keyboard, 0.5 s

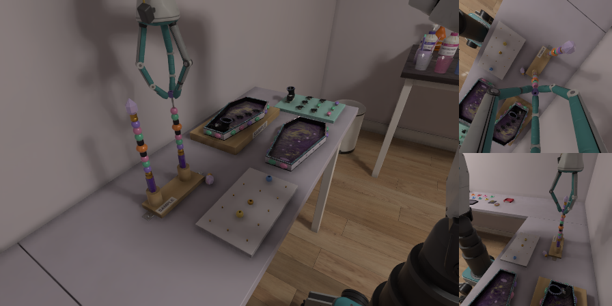R -139 226 569, 0 100 0, -87 0 50, 13, tips 0 -13 199, 10 7 200, -12 7 200. Camera 492, -2 57 82, 100 3 0

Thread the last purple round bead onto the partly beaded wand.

> f15 x13
